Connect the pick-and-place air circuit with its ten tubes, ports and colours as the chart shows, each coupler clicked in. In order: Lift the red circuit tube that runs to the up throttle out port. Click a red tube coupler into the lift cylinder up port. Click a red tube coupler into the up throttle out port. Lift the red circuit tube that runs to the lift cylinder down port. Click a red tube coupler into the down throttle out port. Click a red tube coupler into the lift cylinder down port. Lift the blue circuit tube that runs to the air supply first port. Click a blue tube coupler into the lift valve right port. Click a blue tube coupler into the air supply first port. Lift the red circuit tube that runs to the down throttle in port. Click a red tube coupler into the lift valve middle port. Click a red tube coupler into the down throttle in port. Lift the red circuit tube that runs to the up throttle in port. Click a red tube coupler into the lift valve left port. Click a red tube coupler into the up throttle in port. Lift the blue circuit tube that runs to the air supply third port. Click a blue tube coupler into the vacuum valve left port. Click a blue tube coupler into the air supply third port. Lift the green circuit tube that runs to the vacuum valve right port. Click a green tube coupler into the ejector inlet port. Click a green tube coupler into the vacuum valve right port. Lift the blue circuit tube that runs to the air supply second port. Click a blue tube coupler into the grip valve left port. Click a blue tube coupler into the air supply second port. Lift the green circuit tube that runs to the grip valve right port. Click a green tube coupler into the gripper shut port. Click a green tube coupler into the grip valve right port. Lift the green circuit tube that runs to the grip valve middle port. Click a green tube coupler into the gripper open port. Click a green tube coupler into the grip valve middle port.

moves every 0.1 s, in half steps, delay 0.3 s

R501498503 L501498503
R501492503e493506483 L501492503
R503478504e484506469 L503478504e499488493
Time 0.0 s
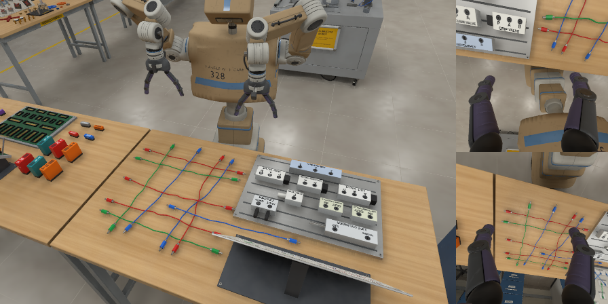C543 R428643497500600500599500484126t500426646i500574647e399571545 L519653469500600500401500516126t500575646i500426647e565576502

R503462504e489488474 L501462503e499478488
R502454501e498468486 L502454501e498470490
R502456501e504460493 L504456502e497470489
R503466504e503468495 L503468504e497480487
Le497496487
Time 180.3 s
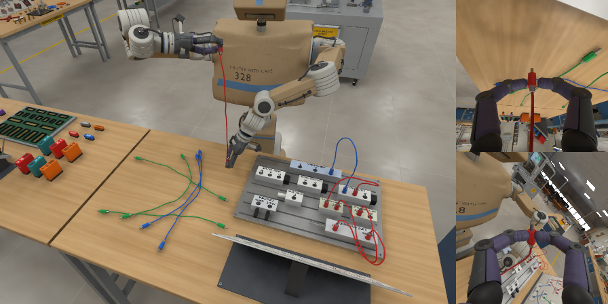C543 R491584459595520526532437429007t500488629i500511630e416594496 L490697449456590505495503400012t500516630i500487631e572611455

Lt500492494i500514490
Lt500487490i500522483
Lt500485490i500523483
Lt500484491i500524483
hold
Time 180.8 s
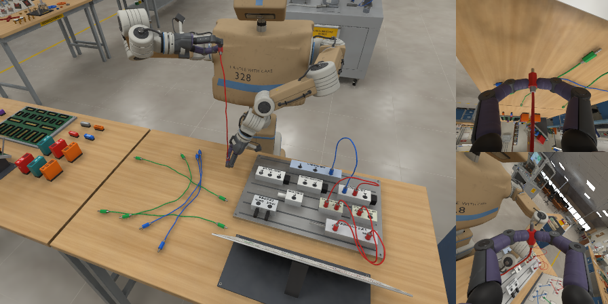C543 R491584459595520526532437429007t500488629i500511630e416594496 L490697449456590505495503400008t500514629i500489630e572611455

Lt500485490
Li500525482
R504502505 L503492504
R505522503 L509472505
R509544500497500501500 L517448506
R522558496481494502500 L535428516498500499500e534446499
R537562490462488503500 L551418524497498496500e546432503
R548560484451484504500 L564414528e555432506
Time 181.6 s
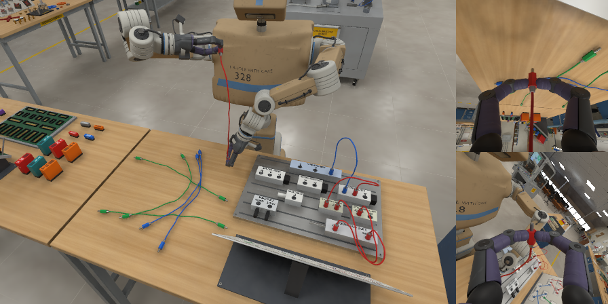C543 R492587459595520525532437429007t500488629i500511630e415598495 L491693449456590505495503400007t500513629i500489630e574607455

R554560483445482506500 L571412532500498496500
R555556481445482506500 L574416531498498495500
R554554478445482506500 L577418530
R556552479445484506500 L584424525500498496500
R556548479446484504500 L589434519501498494500
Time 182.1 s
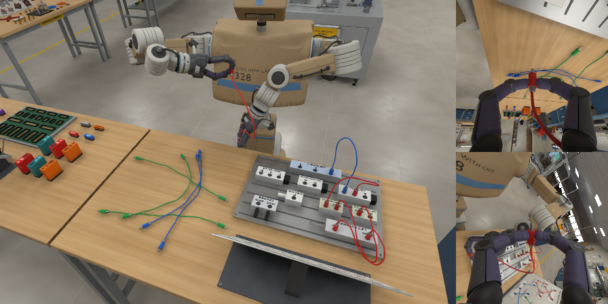C543 R502605454590533528542417463007t500488629i500511630e421596491 L506672455458591502497500400007t500513629i500489630e590589457

R558550478446484504500 L597444512
R558548478446484504500 L601452505502500496500e597480534
R558550478445484506500 L607460497502498496500
R557548480445484506500 L607468492
R556548479445484503500 L609476489502498496500
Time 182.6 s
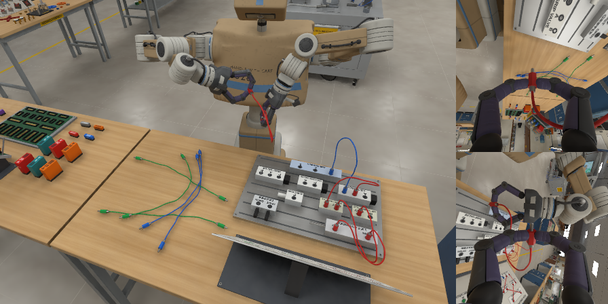C543 R517620447584550522548413515007t500488629i500511630e431593487 L530654459460592500499499400007t500513629i500489630e615580464

R557550477445484503500 L611480485
R556550479445484503500 L611486481502498496500e577520546
R556548479445484503500 L608492477e567522545
R553550480444484505500 L608498474501496498500
R553550480446484504500 L607500472
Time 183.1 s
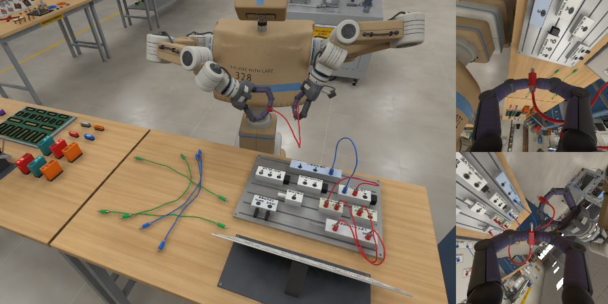C543 R532634440579561507544435562007t500488629i500511630e441593483 L559648456461592500501500400007t500513629i500489630e641584476

R553552480445484503500 L608504470e538522535
R551554479445484503500 L607510467501498498500e529516531
R542556483452486502500 L601516466501496498500e521516520
R533554488461490502500 L598522463501496498500e513516509
R518534496477496502500 L596530457
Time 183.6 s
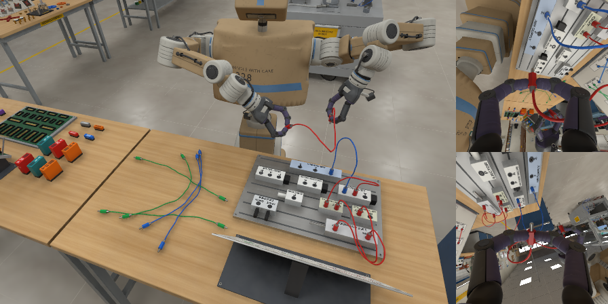C543 R547649433577563489532477592007t500488629i500511629e451597480 L588648447461592500503501400007t500513629i500489630e655591487

R504510502491500500500 L593540455501496498500
L584550451500496500500
L576560444498496499500
L563568443498496499500
L553578442499496502500
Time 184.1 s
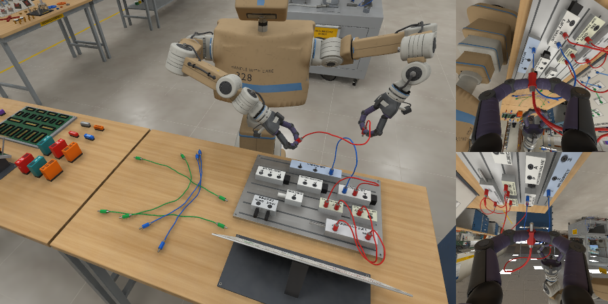C543 R553658430576561479526500597007t500487629i500511629e454601478 L614657435459591500506502400007t500513629i500489630e657596487

L540584440497496501500
L529586439497496501500
L506588440496494503500e451562434
L483584446496494503500
L457566462496496503500
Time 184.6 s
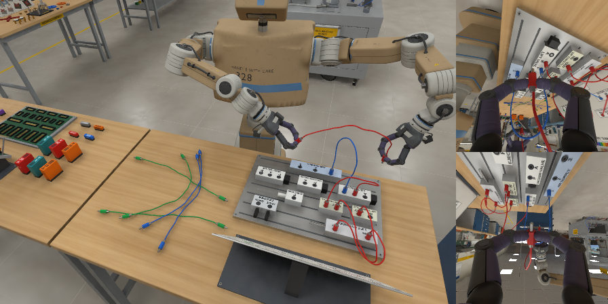C543 R553658430576561479527500596007t500487629i500511629e454601478 L627677419457590499508503400007t500513629i500489630e648603473

L442542477496496503500
L442522490
L453512496
L473504500
R499498502
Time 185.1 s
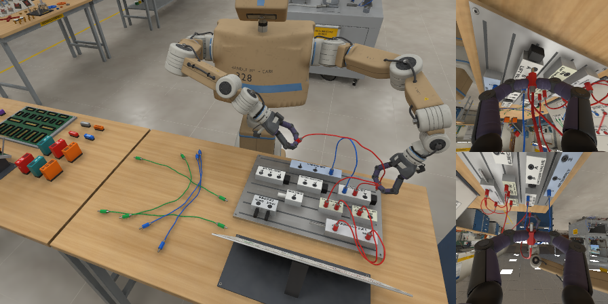C543 R553658430576561479527500596007t500487629i500511629e454601478 L619695408454589497511503401007t500513629i500489630e641614465

hold
hold
hold
hold
R496496503 L495496504
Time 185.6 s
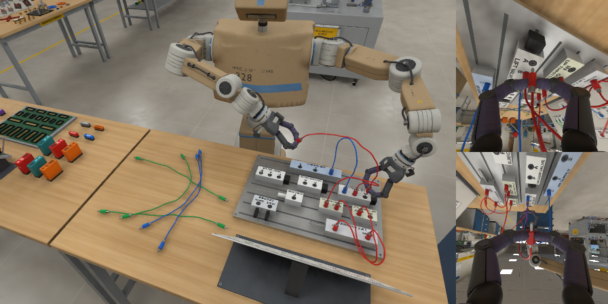C543 R553658430576561479526500596007t500487629i500511629e454601478 L614696407454589496512502401007t500513629i500489630e641615465

R492498503 L495496506
hold
L495496504
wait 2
L497508501501500498500
R498496504 L497518501500500496500
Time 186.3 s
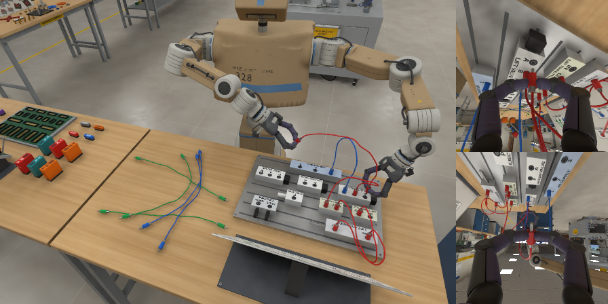C543 R552659430576561479527500596007t500487629i500511629e453601478 L613696407454589496512502401007t500513629i500489630e641615465

L496516503
L496508503
L496504503
L495504504
L495504504
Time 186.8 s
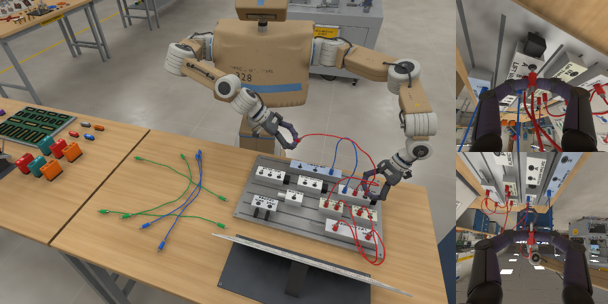C543 R552658430576561479527500596007t500487629i500511629e453601478 L613700407456590497512502401007t500513629i500489630e640617464

L496508503
hold
hold
hold
hold
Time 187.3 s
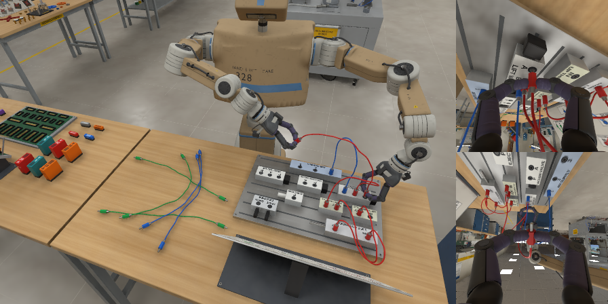C543 R552658430576561479527500596007t500487629i500511629e453601478 L613701407456590496512502401007t500513629i500489630e640617463

Rt500514491i500478482
L498500504499500506500
L503498504497500514500
L503498504498500517500
hold
L498500504
hold
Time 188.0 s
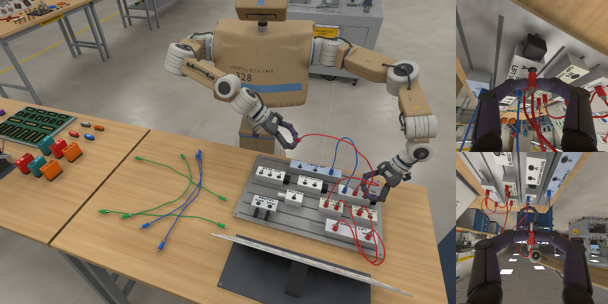C543 R552659430576561479527500596007t500488629i500511629e454601478 L613701407450587496512502401007t500513629i500489630e641619464

hold
hold
hold
hold
hold
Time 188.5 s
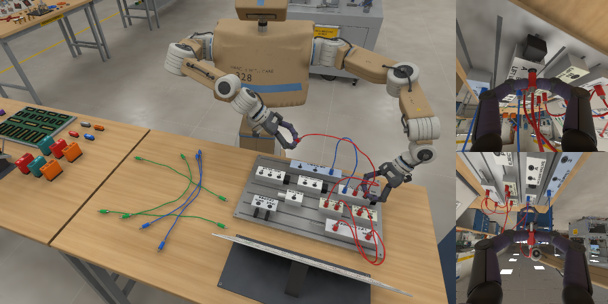C543 R552658430576561479527500596007t500488629i500511629e453601478 L614701407448585496512502401007t500513629i500489630e641619464

L498504504
L498512504
L498516504
L496518503
L496518503
L496516503t500486492i500525481
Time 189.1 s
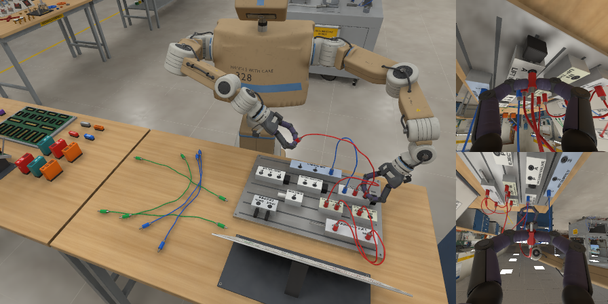C543 R552658431576561479527500596007t500488629i500511629e454601478 L613702407448585495512502401007t500513629i500489630e640620464

L497514505
L497512505t500485491i500525483
L498508504
L498502504
L500498504
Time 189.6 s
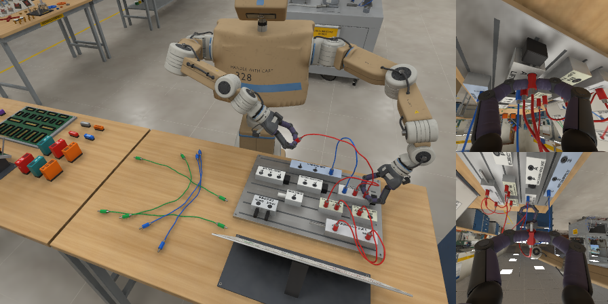C543 R552658430576561479526500596007t500488629i500511629e454601478 L613703407448585495512502401008t500513628i500488629e640621464

L500494504
hold
hold
Lt500489493i500520487
Lt500496498i500508497
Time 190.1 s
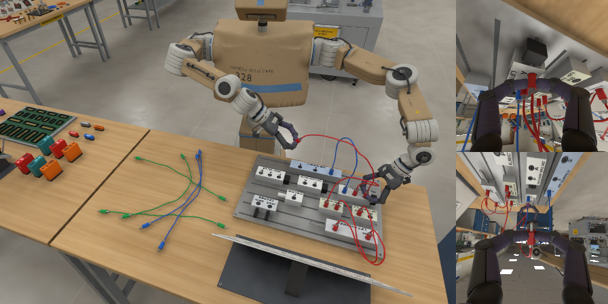C543 R552659430576561479527500596007t500488629i500511629e454601478 L613703407448585496512502401007t500513629i500488630e640621464

Lt500501500i500499500
Lt500503500i500497500
Lt500505500i500495500
Lt500511501i500488499
Lt500508501i500490500
Li500494500
hold
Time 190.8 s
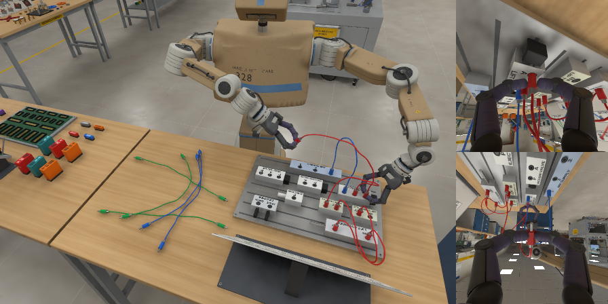C543 R552658430576561479527500596007t500488629i500511629e453601478 L614703407448585496512502401020t500519630i500483630e640621464

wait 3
L500492504
L512474506
L528454507
L541434508504492502500
L549418509508484506500
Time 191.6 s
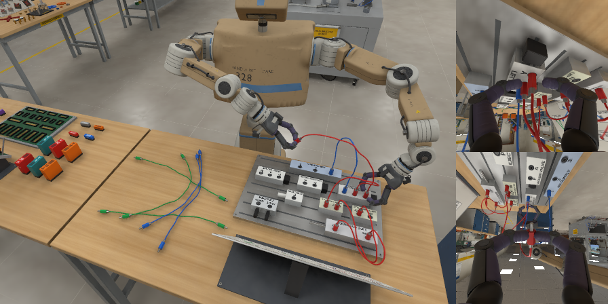C543 R552658430576561479527500596007t500488629i500511629e453601478 L614702407448585496512502401030t500524630i500477630e641619464

L555408510512476508500
L553404511513472509500
L536400514514470512500
L515392519514470512500
Rt500514490i500478483 L484394523515470510500e511444526
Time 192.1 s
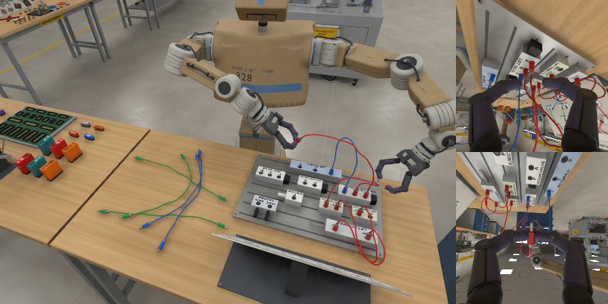C543 R552658430576561479526500596007t500488629i500511629e453601478 L627683408445583493525509404030t500524630i500477630e641609465

L457402527517470511500e533450546
L432418532516470513500e553474563
L414432537516470513500e559498569
L404450538515470510500e551520558
L397466539514470512500e540530545
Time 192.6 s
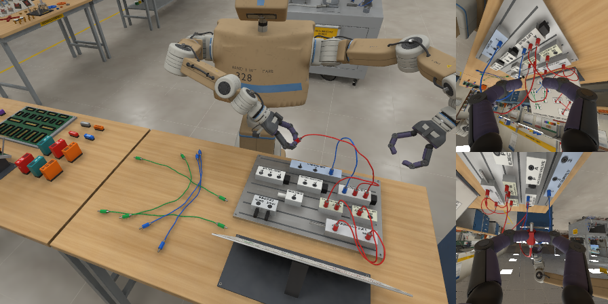C543 R552658430576561479526500596007t500488629i500511629e453601478 L626657412440579487549524416030t500524630i500477630e650598477

L394480540514470512500
L393488542513470514500
L391492541513468514500
L391494541513470514500
L391494541513470514500
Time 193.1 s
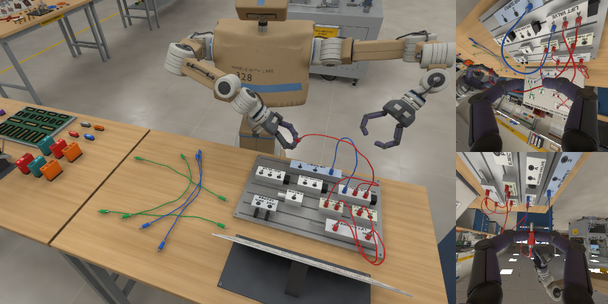C543 R552658430576561479526500596007t500488629i500511629e453601478 L600648421438575480567539437030t500524630i500477630e661604489

L394494540513470514500
L396494536514472512500
L399498531514474512500
L418512514511480510500
L441524501505488507500e467488463
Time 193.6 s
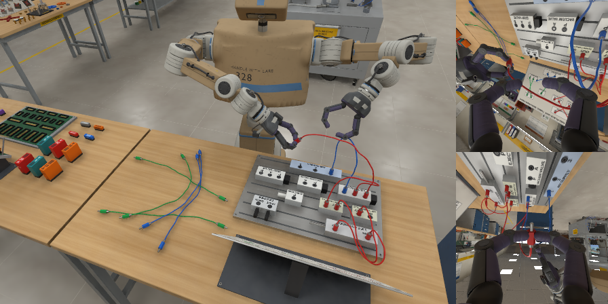C543 R552658430576561479526500596007t500488629i500511629e454601478 L573646431437572470577552464030t500524630i500477630e658603485

L470518498503494504500e480494478
L488506501
hold
hold
L488506496499500502500
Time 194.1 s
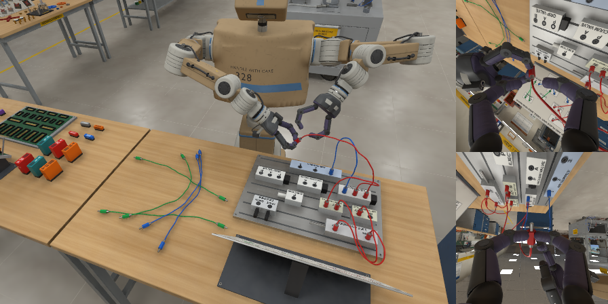C543 R552659430576561479527500596007t500488629i500511629e454601478 L557650433438571467578559479030t500524630i500477630e651600477

L480516490501502503500
L477520488501502503500
L476520490501500503500
L479518494
L482514495
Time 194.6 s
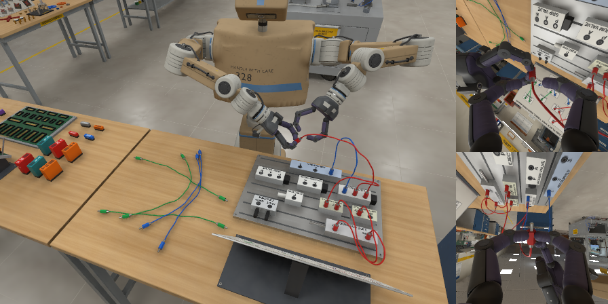C543 R552658430576561479527500596007t500488629i500511629e454601478 L554653431436570468577560478030t500524630i500477630e649601475

hold
L497500501
hold
hold
L499496502t500494500i500505500
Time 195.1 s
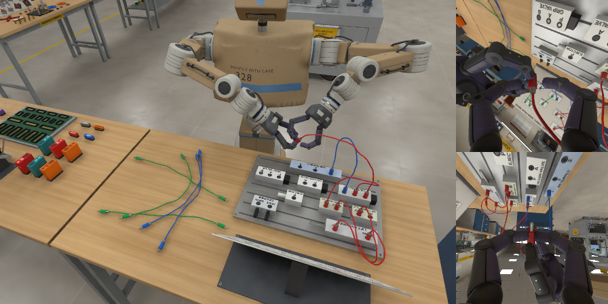C543 R552658430576561479527500596007t500488629i500511629e454601478 L551657429436569468576561479030t500524630i500477630e647603472

L502496501
Li500505500
Lt500497500i500505500
L498496504i500505500
Lt500498500i500505500
Lt500497500i500505500
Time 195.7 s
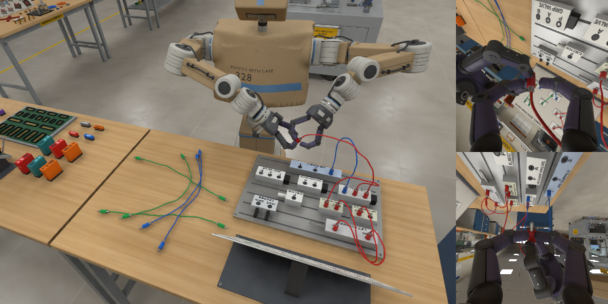C543 R552658430576561479527500596007t500488629i500511629e454601478 L551657429436569468576561479020t500518630i500482630e647603472

Lt500496500i500505500
Lt500496500i500500499
Lt500501499i500501499
Lt500495496i500511494
Lt500489492i500520487
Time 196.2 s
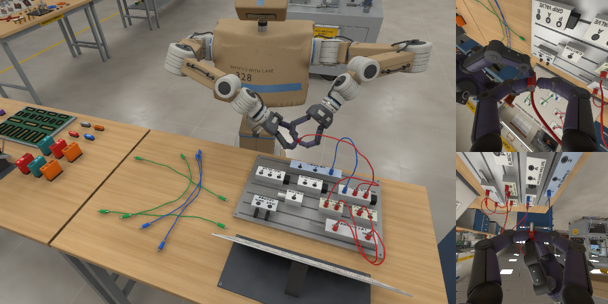C543 R552659430576561479527500596007t500488629i500511629e454601478 L551657429436569468576561479010t500514631i500487631e647603472

Lt500485489i500525482
Lt500485490i500524483
Rt500511493i500483489
Rt500504498i500493497
Rt500499500i500501500
Rt500497500i500503500
Rt500495500i500505500
Rt500491500i500510500
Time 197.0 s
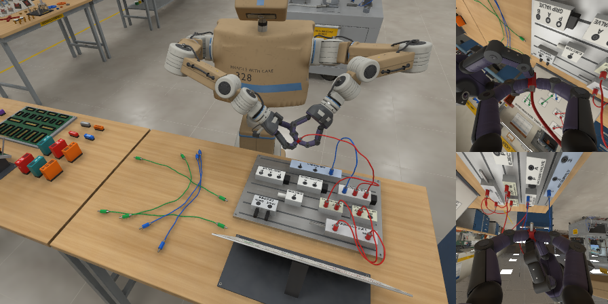C543 R552658430576561479527500596008t500487630i500511630e454601478 L551657429436569468576561479007t500513629i500489630e647603472

Rt500494500i500507500
hold
hold
Ri500501501
hold
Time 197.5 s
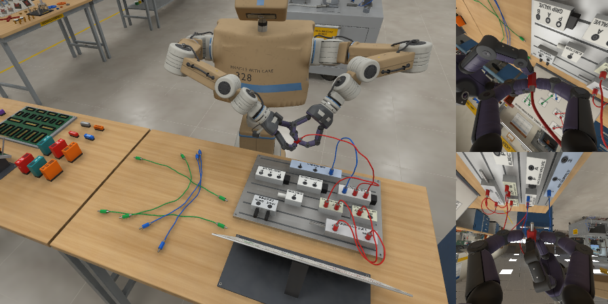C543 R552658430576561479527500596026t500478630i500520630e454601478 L551657429436569468576561479007t500513629i500489630e647603472

hold
R495498504
R478502509
R454504515e463494506 L501494503
R428490522509506505500 L516482508501502498500
R415476530520516510500 L536470514500506496500
R408486543528522516500 L557464529500510491500
R408506552530526520500 L574468545502514487500
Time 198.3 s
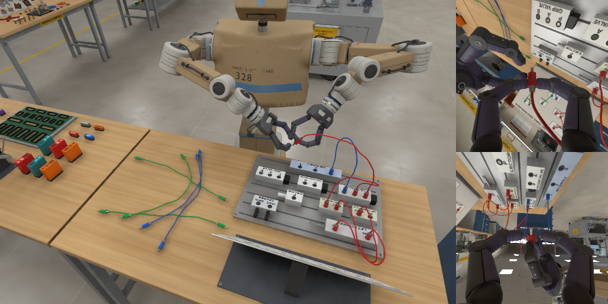C543 R544659433575562479528498596026t500478630i500521631e446598480 L553656429436570468577561479007t500513629i500489630e648603473

R406520555531528523500e460466529 L586474547501516485500
R408528556531528523500e466470527 L593478539500518487500
R411534555529530522500e470480523 L597484521500520487500
R409538554528530524500e473484522 L602486503500520487500
R412538554526530524500e477486519 L601490487497520487500
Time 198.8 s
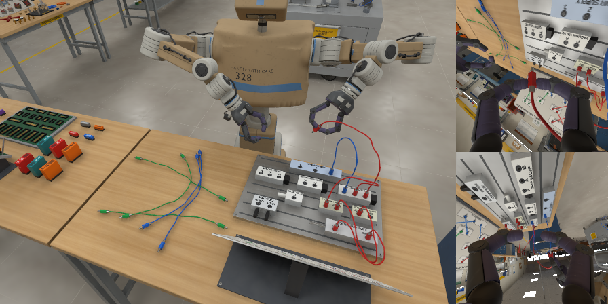C543 R519661446559579481552481583026t500478630i500521631e432589488 L573649438439576476579553468007t500513629i500489630e660604487

R411538555526530524500e479488519 L601494473497520487500
R413540556524530524500e480492517 L599498465497520487500e490478488
R415542555522530523500e484496514 L593502460495520488500e483462480
R413542556519530523500 L591512450492520489500e476454476
R413544556517528524500 L587524444490520488500e466454465
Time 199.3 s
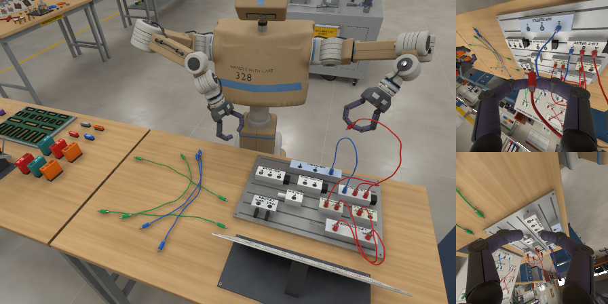C543 R495673461537592487577477560026t500478630i500521631e424586495 L601647434443581485576545453007t500513629i500489630e662605492

R415546555515528523500 L578538441489520487500
R415546555515528523500 L566552437487522486500
R416548554512526524500 L551566436486522488500
R422554552510526523500e484534492 L540574435485522490500
R441556540507520517500e489546483 L527578439483522489500e441542427
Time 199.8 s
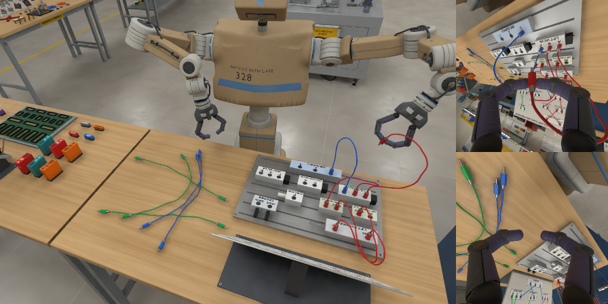C543 R473685475515599495593487534026t500478630i500521631e419587498 L622656419447584489568534435007t500513629i500489630e653596482

R459554526504512513500e494550481 L515582440481524488500e437558425
R479532514503506508500e498534486 L502586438481524488500
R494512508 L493586436481526488500
L475578440479526489500
L459568445477526488500
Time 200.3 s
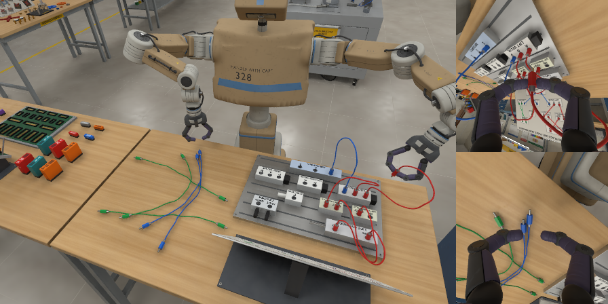C543 R458699484501600500598499518026t500478630i500521631e415597495 L628678401451587489553519418007t500513629i500489630e637607463

L445550454480524490500
L439532466483520494500
L444520478488512496500
L457510487t500484490i500525482
L474504493496500498500
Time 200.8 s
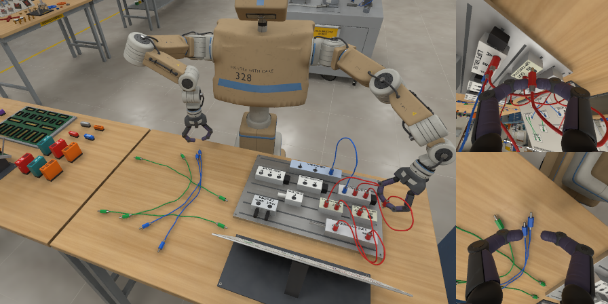C543 R458699484500600500598500518026t500478630i500521631e416597495 L617694387455588486533502406007t500513629i500489630e624621455

hold
hold
hold
hold
hold
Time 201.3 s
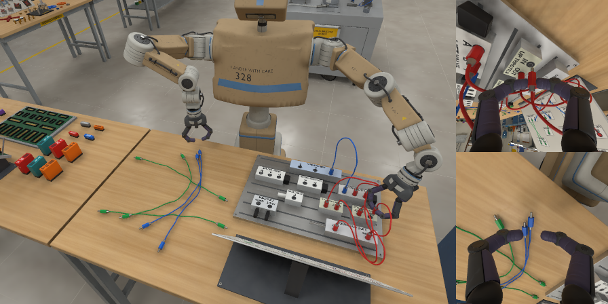C543 R458699484500600500598500518026t500478630i500521631e416597495 L611696385456588485531499405007t500513629i500489630e621622454

hold
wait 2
R499512502500518500500 L494502508502500501500
R500526500500536500500 L491510509504500502500
R498532499500542500500e497542489 L492512507
R498532499500542500500e493546492 L493508505
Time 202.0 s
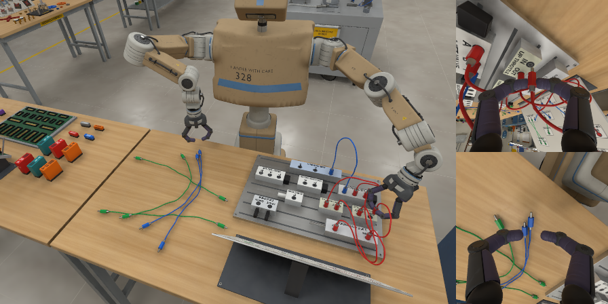C543 R458699484500600500599500517026t500478630i500521631e416598494 L611696385456588485531499405007t500513629i500489630e621623454

R497530501500542500500 L495504504
R498532499497540501500 L495502504
R498536499497526501500 L497504505
R499538502 L499504506
R498530504
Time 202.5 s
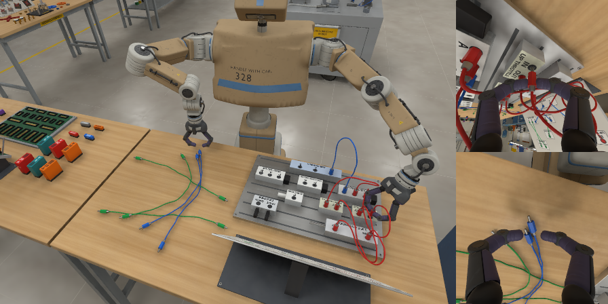C543 R458708484500600500598500478026t500478630i500521631e415608492 L610700385455588486531501405007t500513629i500489630e619626454

R499522502 L499502506
R499514502
R501508503
Rt500500501
R499504502 L497500505
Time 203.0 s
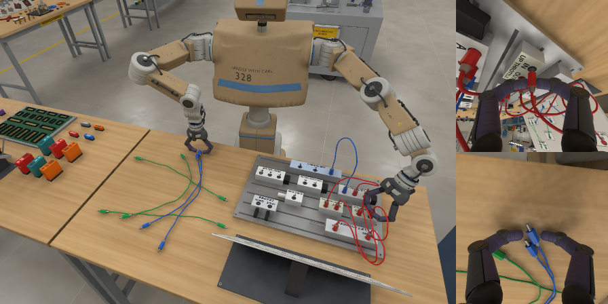C543 R458717484500600500596500471026t500478630i500521630e416615490 L610700385455588486531501405007t500512629i500488630e619626454

hold
hold
Rt500500502i500501502
Rt500504501i500496501 L497504505
R499502502 L499510506500500504500
Rt500504501 L499516506
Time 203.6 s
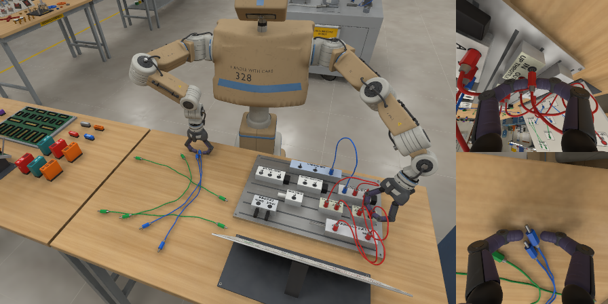C543 R458717483500600499596500471026t500478629i500521630e416615490 L610700385455588486531501405007t500512629i500488630e619627454

Rt500503501i500496501 L497516505
Ri500496501 L497518505
R501502503t500502501i500496501 L497518505
Rt500503501i500501501 L497518505
Rt500504498i500492496
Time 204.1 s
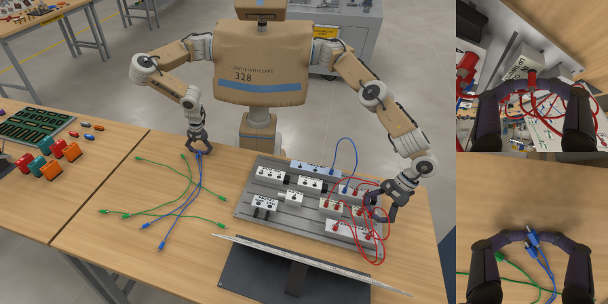C543 R458717483500600499596500471017t500483629i500516630e416615490 L610702385453587486531501405007t500512629i500488630e618630454

R501498503t500510494i500483490 L496508507
R501490503t500513491i500476484 L499504506
R501482503i500479486 L499498506
R501476503t500514492i500479487 L499494506
R501470503 L499492506
